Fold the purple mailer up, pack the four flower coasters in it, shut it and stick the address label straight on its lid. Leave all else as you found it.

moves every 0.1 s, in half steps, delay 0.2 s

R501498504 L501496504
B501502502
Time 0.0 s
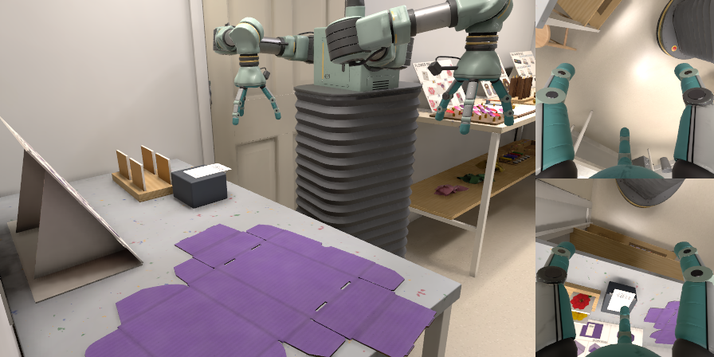C519 R489554560500600500545500411142t500418647i571541647m429541647e468498627 L614545472500600500455500589142t500582647i571459647m429459647e549500492

B503509506
L501498502 B507519511
R504498495 L504502495 B511528517
B514537523
B516545528
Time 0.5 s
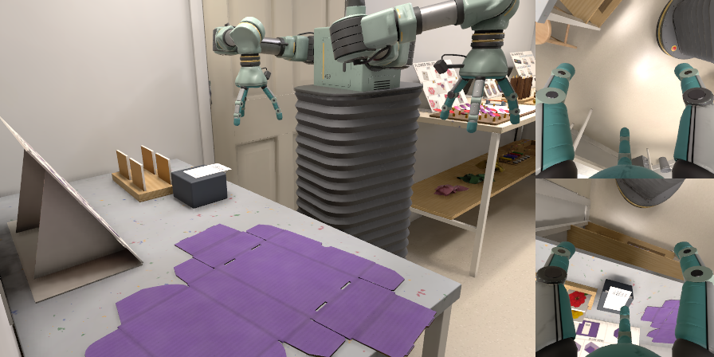C519 R491554552500600500548499412142t500418647i571541647m429541647e468498617 L619544467500600500452500588142t500582647i571459647m429459647e554500485

B518552532
B520557536
B521561538
B522564540
B522566540
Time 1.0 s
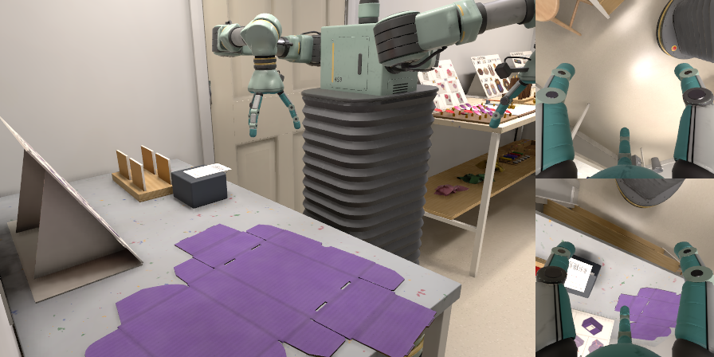C519 R505554512500600500558500418142t500418647i571541647m429541647e474498575 L641545443500600500442500582142t500582647i571459647m429459647e575500454

B522565540
B522563539
B521559538
B519555534
B517548530
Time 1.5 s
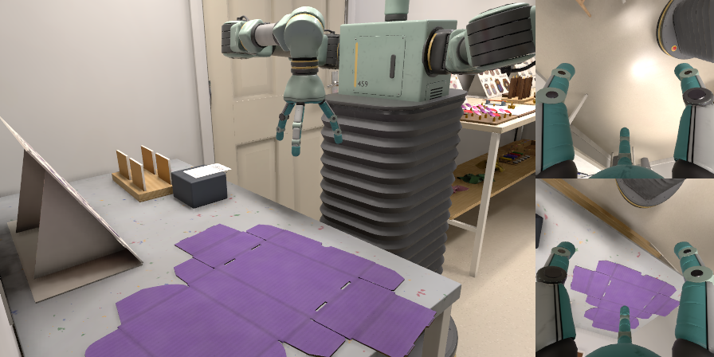C519 R527554468500600501569500427142t500418647i571541647m429541647e487498527 L672545419500600501431500573142t500582647i571459647m429459647e604500421

B515541525
B512532521
B508523515
B505514509
hold
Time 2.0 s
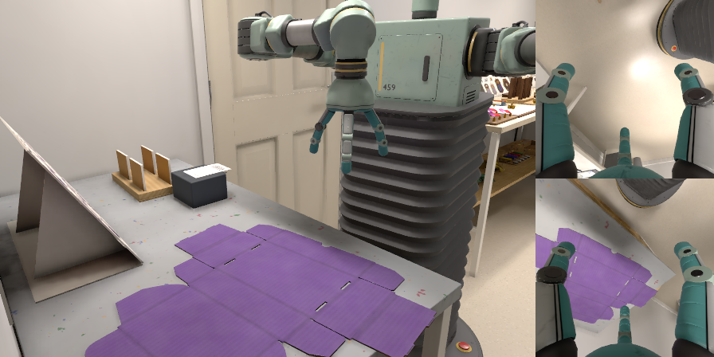C519 R543554443500600501575500433142t500418647i571541647m429541647e498498499 L692545406500600501425499567142t500582647i571459647m429459647e624500403

hold
hold
hold
hold
hold
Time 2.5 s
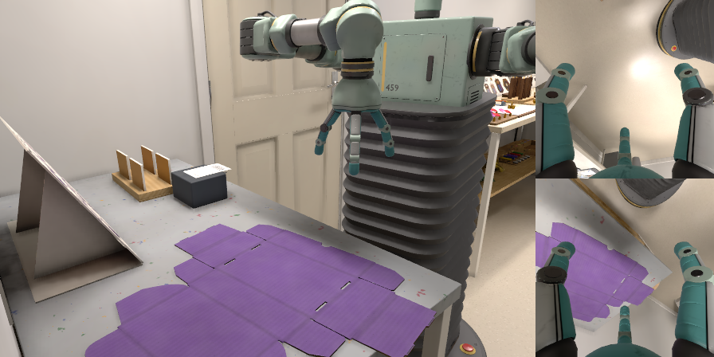C519 R544554443500600500575500434142t500418647i571541647m429541647e500498497 L692544407500600500425500566142t500582647i571459647m429459647e625500402

R501498502 L500496500
L498490499499502496500
L498482492498506494500
L497476482497510489500e480510504
L497470470495512485500e478516504
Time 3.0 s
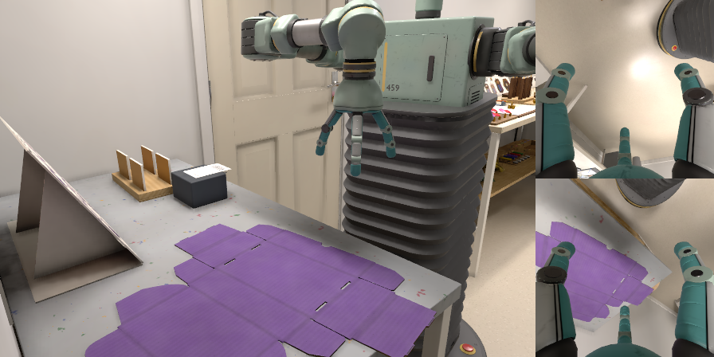C519 R544554442500600500575500434142t500418647i571541647m429541647e500498497 L693544405502600500426501567142t500582647i571459647m429459647e624500402

L494464458494516481500e466524506
L487456450493522477500e465524508
L478446440492526475500e459524510
L465440433493532471500e448534514
L450434425493536469500e444536517
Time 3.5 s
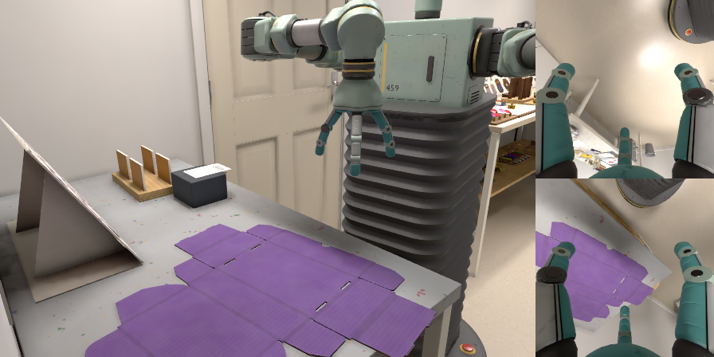C519 R544555442500600500575500434142t500418647i571541647m429541647e500499497 L691536395516599495437514576142t500582647i571459647m429459647e618504403

L434434420493542464500e437540521
L415436413493546464500e439550525
L392438411495550462500e436556530
L367442413497554461500e435556534
L344454418500558458500e431562542
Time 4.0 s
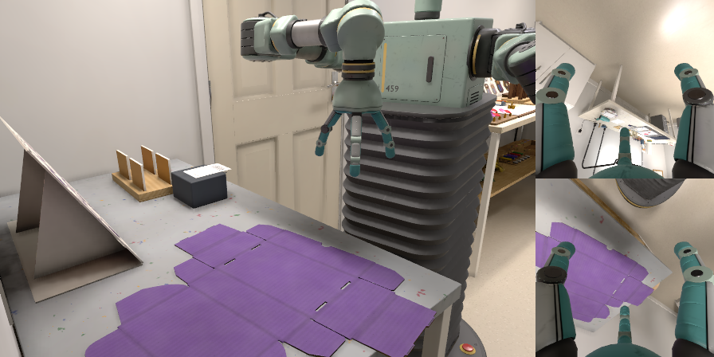C519 R544554442500600500575500434142t500418647i571541647m429541647e500498497 L677522376537591483469530590142t500582647i571459647m429459647e606513407

L323468426502562458500e431566548
L310484436501562456500e436574553
L303502449501562456500e445578554
L299524463501560456500e457590557
L296544476502560458500e467594558
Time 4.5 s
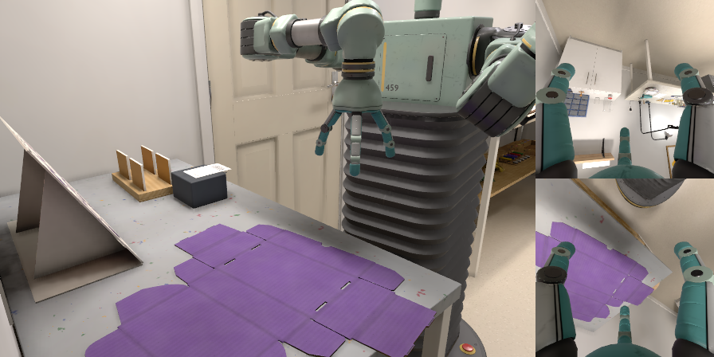C519 R544554442500600500575500434142t500418647i571541647m429541647e500498497 L639516359553576463522530593142t500582647i571459647m429459647e591528418

L294564489501562460500e476594559
L290574496502568464500e485584555
L283570494503580470500e499566538
L286554489505590475500e508538514
L302538487509594481500e516512491
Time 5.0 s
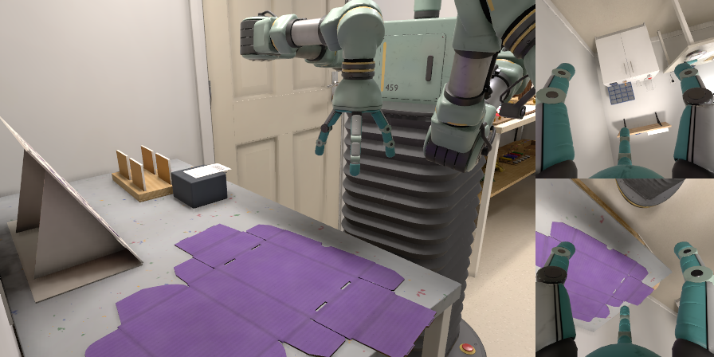C519 R544554442500600500575500434142t500418647i571541647m429541647e500498497 L593529354549561437571515569142t500582647i571459647m429459647e586547430

L321526489512592484500e522492475
L338526497514590485500e525480465
L352530507519586486500e528474462
L365538518521582485500e526468461
L381544528525578486500e530466460
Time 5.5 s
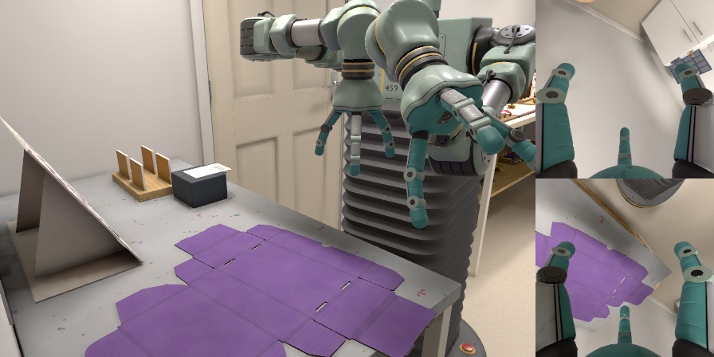C519 R544554442500600500575500434142t500418647i571541647m429541647e500498497 L555536352513562423599499516142t500582647i571459647m429459647e589548428

L399548533528572489500e532462459
L417548536531566493500e532458459
L434546537532560495500e530456462
L451544538532554497500e531458464
L465538538534548500500e529460466
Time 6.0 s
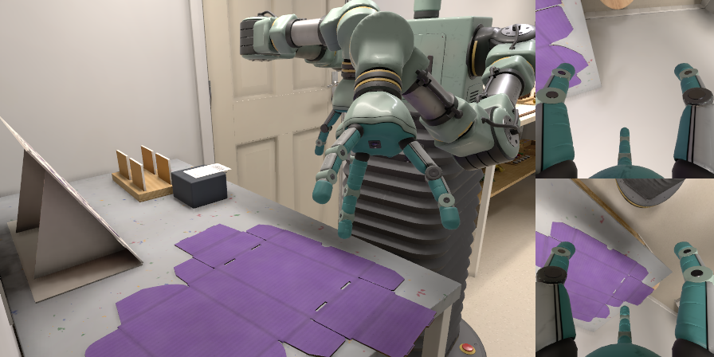C519 R544554442500600500575500434142t500418647i571541647m429541647e500498497 L528550360479578442590492457142t500582647i571459647m429459647e595540419

L477534536534540502500e528460469
L486528531535534504500e527460473
L494522529533528505500e524460476
L499516525531524507500e521464479
L504510522528518508500e517468480
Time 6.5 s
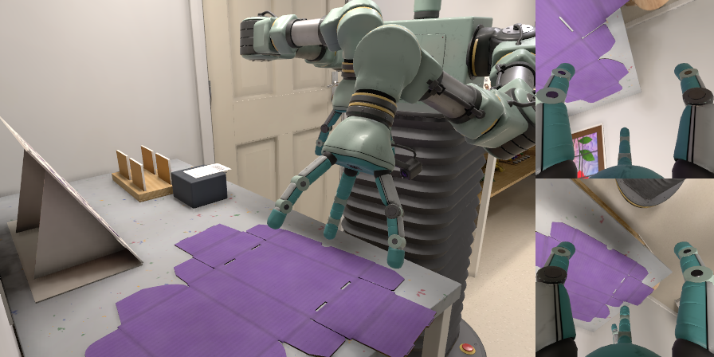C519 R544554442500600500575500434142t500418647i571541647m429541647e500498497 L521559368465589471573507432142t500582647i571459647m429459647e602532412

L506506519526514509500e516474485
L507502515524512510500e513476488
L508500512521510508500e512476490
L507496508519506509500e508476491
L508494506515504508500e506480492
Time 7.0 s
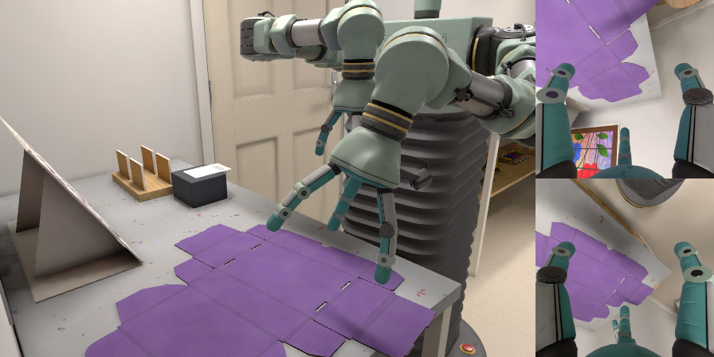C519 R544554442500600500575500434142t500418647i571541647m429541647e500498497 L522562372458590493564525427142t500582647i571459647m429459647e607527409

L506494505512502507500e503486497
L506494505510502505500
L506494505507502504500
L504496505505500503500
hold
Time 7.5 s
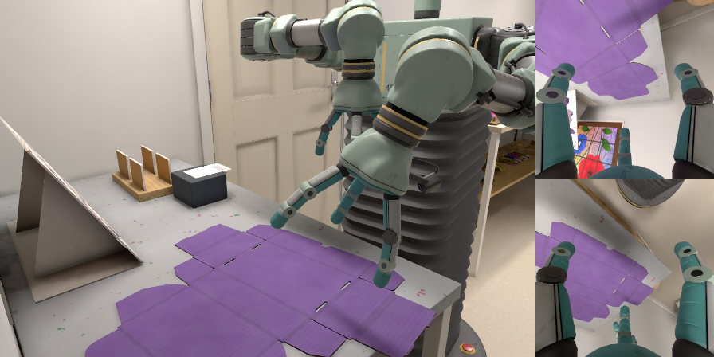C519 R544554442500600500575500434142t500418647i571541647m429541647e500498497 L523561373454588503561534429142t500582647i571459647m429459647e610524407

hold
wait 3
L502494506
L502492508
hold
hold
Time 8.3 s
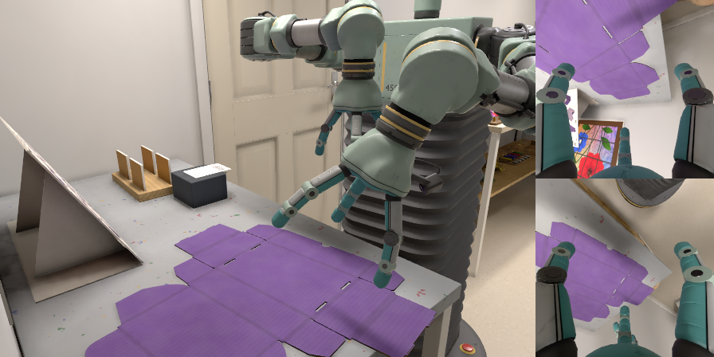C519 R544554442500600500575500434142t500418647i571541647m429541647e500498497 L523561373453588504561536430142t500582647i571459647m429459647e610524407

hold
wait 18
R463492496490500501500t500503500i497499500m503498500 L501518504t500497500i497502500m503502500
R424490490482500501500t500512500i490494500m510494500 L501542504t500488500i490506500m510506500
R391506485476500503500i490494500m510494500 L501582504t500488500i490506500m510506500
R382530483476500503500t500510499i491495499m509495499 L499604502t500490500i490505500m510505500e494550514
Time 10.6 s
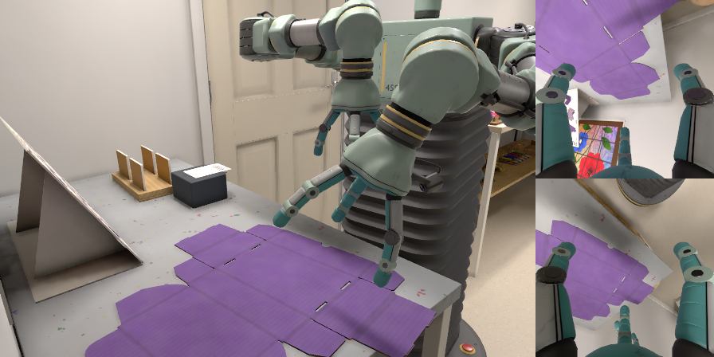C519 R539554441500600496575497434138t500423647i567539647m433538647e497499500 L524564373453588504561536430139t500578647i567461647m433461647e610526407

R382552481476500503500t500507499i491495499m509495499 L501624502t500493500i491505500m510505500
R385560480476500505500t500506500i490494500m510495500 L502620501t500495500i490505500m510506500
R388564482476500505500t500505500i490494500m511494500 L503584503t500495500i491506500m509506500
R390564483475500506500t500506500i489494500m511494500 L503540503498502501500t500494500i491506500m509506500
R388564483474498504500t500507500i496497500m504497500 Lt500493500i492505500m504502500
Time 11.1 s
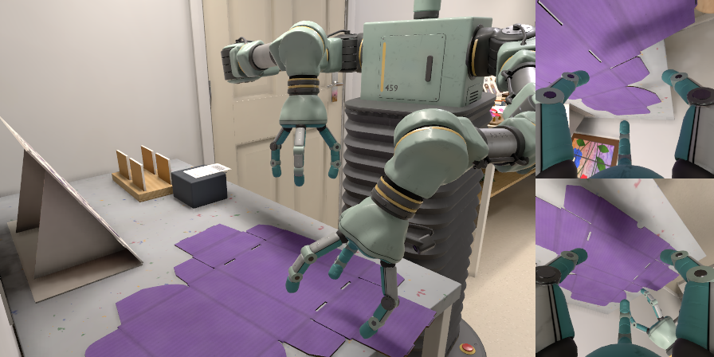C519 R513564436497598478575488436105t500436646i551530647m449530647e486515512 L523588373453588504561536430106t500564647i552470647m449470647e610538410

R386558482471498502500t500508500i496497500m504497500 Lt500492500i496502500m504502500
R381546479474494495500t500509500i497498500 Lt500492500i497502500m504502500
R376532477476494490500t500499500i496498500m504498500 Lt500502500i499501500m501501500
R375530473484492488500t500506500i486492498m514492498 Lt500497500i489506499m509505499
R379536474488494487500t500503500i499500500m501500500 Lt500499500i499500500m501501500
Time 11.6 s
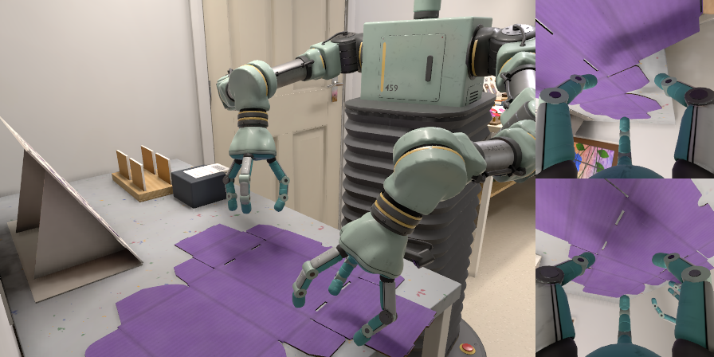C519 R488576430500592461577475441087t500446646i544525647m456525647e483532523 L523589373453588504561535429089t500554647i544475647m455474647e610538411

R394558475490494488500i502502500 Lt500495500
R415572480489496491500t500501500 Lt500496499
R448558488
R480530496 Lt500498500
R499502498
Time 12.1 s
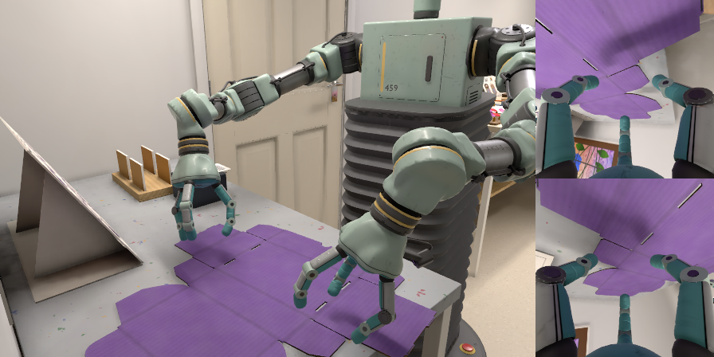C519 R466589425509589454577465446083t500449646i542525646m458525647e487537518 L523589373453588504561535429084t500550646i543475647m457475647e610538411

Rm499500500
hold
hold
hold
R503494503
R506492505 L502496501
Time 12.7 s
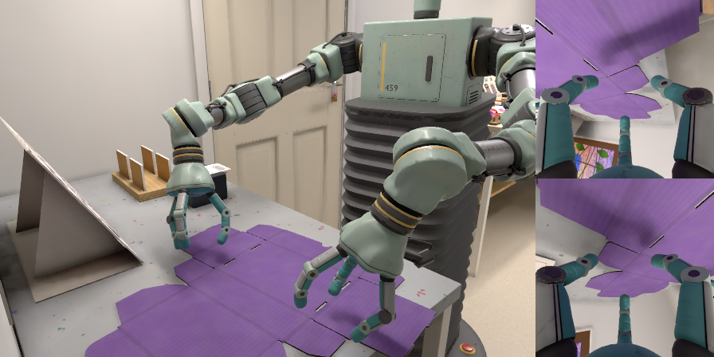C519 R465589425509588454577464447084t500450646i543525646m457525647e487538518 L523589373453588504561535429084t500550647i543475647m457475647e610538411

hold
hold
hold
R501516502 L501514504
R501534502 L499530504
R501540502 L501536504
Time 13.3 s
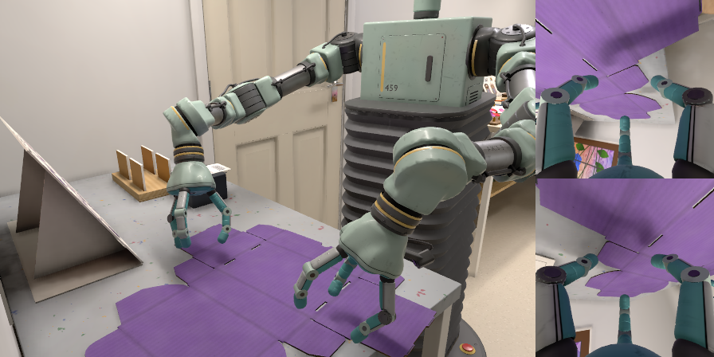C519 R466589425509588453577464447084t500450646i543525646m457525647e487538518 L523589373453588504561535429084t500550647i543475647m457475647e610538411

R501530502 L501528502
R501516502 L503516503
R503508503 L504510505
L504508505t500501500
hold
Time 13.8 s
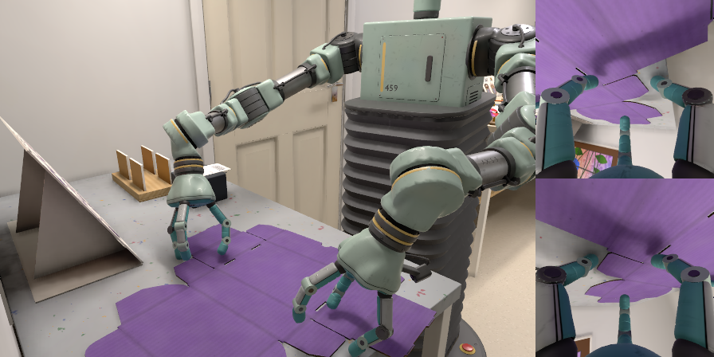C519 R465595425508588453577464447083t500451646i543525646m457525647e489540517 L523595373453588503561535429083t500549647i543475647m457475647e608541412

Lt500502500
R505506503 Lt500503501
Rt500498501
L502506508t500504501
R519502507 L506502519
R531498512t500497501 L507500531t500504500
R538498516 L512500538t500504500
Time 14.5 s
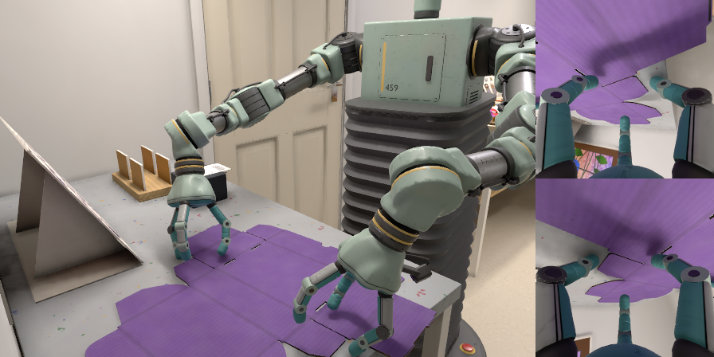C519 R465595425508588453577465447083t500451646i543525646m457525647e489540517 L523595373453588503561534428083t500548647i543475647m457475647e608540412

R536500516 L513500538t500503500
R532500515 L517500530
R530500518t500499500 L525502526t500501500
R540502528 L538502528
R553502536 L553502536t500500501
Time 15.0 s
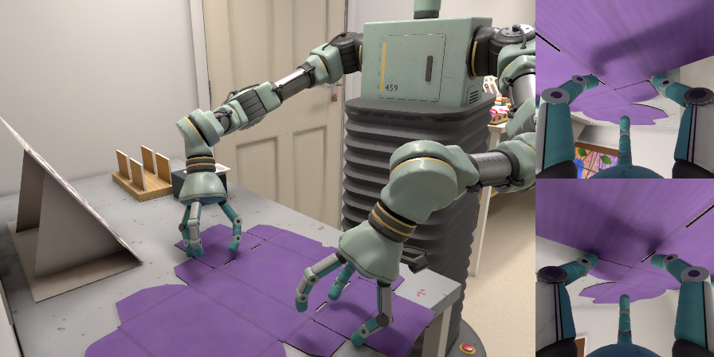C519 R471595427508588453577465447084t500449647i543525646m457525647e487543523 L525595379453588503561535428085t500552647i543475647m457475647e616544411

R563502544 L563502544t500500501
R568502544 L568502544t500501500
R568502544t500500499 L568502544t500501500
R563502542 L563502542
R550502533 L550502535t500501500
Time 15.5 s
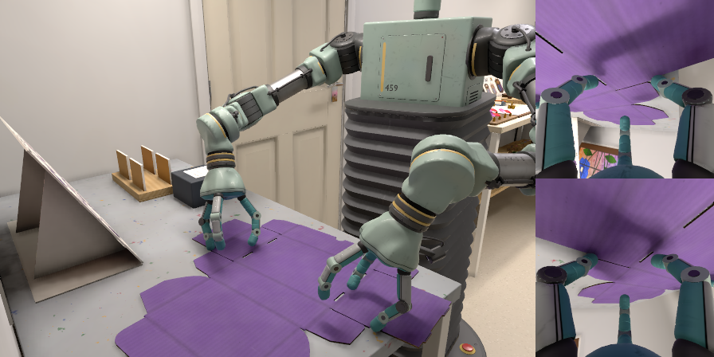C519 R483595435508588453577465447084t500449647i543525646m457525647e484546534 L536595386453588503561535428084t500550647i543475647m457475647e632548408

R534496521 L532498524
R512476505 L512476507
R496456495t500499501 L496456495
R491454490t500500501 L493456490
L494474495t500499500
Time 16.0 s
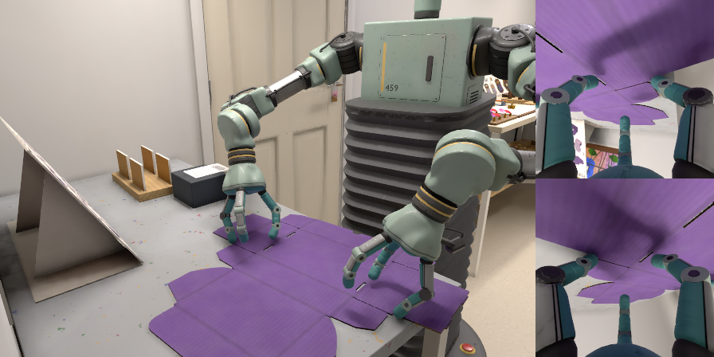C519 R491595440508588454577465447084t500450646i543525646m457525647e483547537 L544595392453588503561535429084t500551647i543475647m457475647e639548408

Rt500501500
hold
hold
hold
hold
R499498502
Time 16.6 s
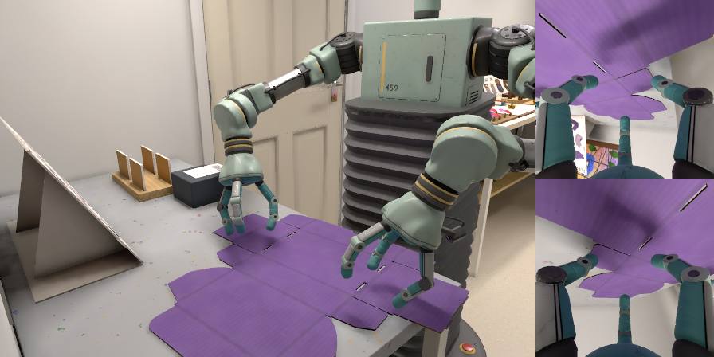C519 R489589438509588453577464447083t500450647i543525646m457525647e482544536 L542589390453588504561535429084t500550647i543475647m457475647e638545406

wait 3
R515480523510502499500t500504500i496497500m504498500 L502478529500498487500
R530466543520502498500t500511494i490494493m511494493 L505464559498496473500
R545474568527502498500t500512492i490494492m511494492 L507470594497496461500
R552500582527502498500t500511490i489493488m511494488 L511494614497496457500
R557518591527504498500t500512490i490494491m510494491 L511506628497496457500
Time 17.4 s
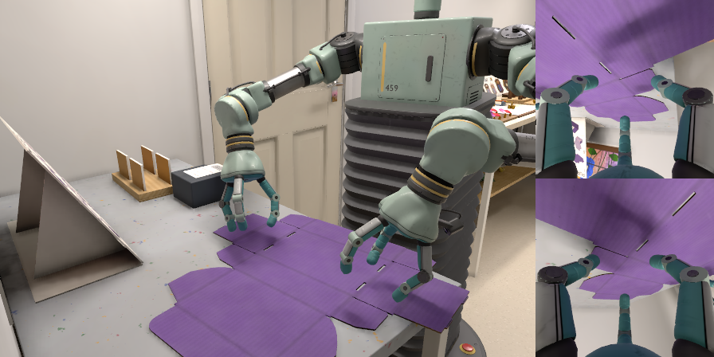C519 R492586442509591460576468444068t500458644i536521643m464521643e480539537 L543586396461592503565530430084t500550647i543475647m457475647e634540405

R559520593527504498500t500509498i495497500m504498500 L510508631498496459500
R562514594527502498500t500497503i499499498m501499498 L511522618498496459500
R561512592526502496500t500499500i498499498m501499498 L510538595499496463500
R553528580526502496500t500498496i500500497m501500497 L508536560498496473500
R544546564524502497500t500504495i498499499m502499499
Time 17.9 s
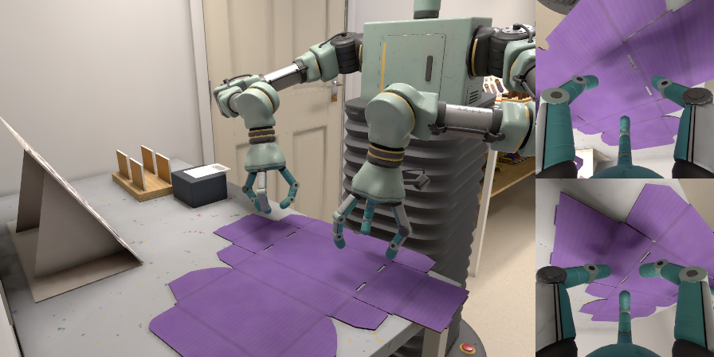C519 R504590463509597478574479437046t500467638i526515635m473515635e477536543 L546589422491600500572506431084t500550647i543475647m457475647e618533406

R528542538t500504498
R516522518508500500500t500503499i495497497m505497497
R506504505t500506497i489494494m511493494
Rt500502500i499500500m501499500
Rt500500501i504502502m497502502
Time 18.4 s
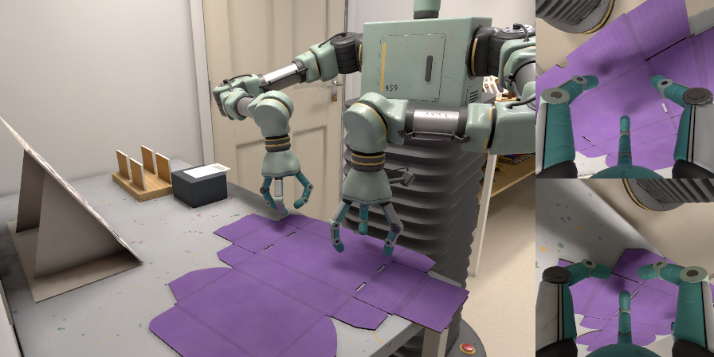C519 R511597473510599490573486434038t500471633i522513631m477513632e477537543 L547593427500600499574500432084t500550647i543475647m457475647e614533407

Rt500498501m494504503 L501500502
L501514502
Ri501501501 L501528504
L501534504
L501530504
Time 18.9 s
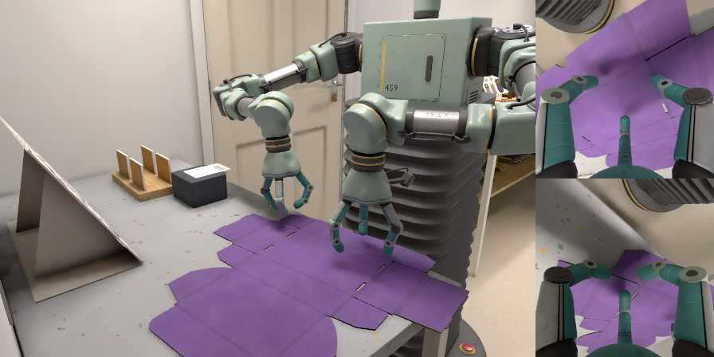C519 R511597473510599490573486434039t500472632i524514632m477514632e477537543 L547594427500600500574500432084t500550647i543475647m457475647e614534407

L501522502
L502516501
L502514501
Lm500499500
hold
